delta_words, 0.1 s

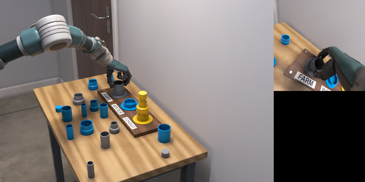R -92 724 1436, -1 100 0, 88 1 48, 47, tips 15 16 124, 24 78 125, 6 78 125, -10 43 56, -22 42 51. Base. Camera 796, -1 47 88, 100 1 0

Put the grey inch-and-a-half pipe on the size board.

R right 0 open 13t500495500i500505500m500506500r500499504l500498505
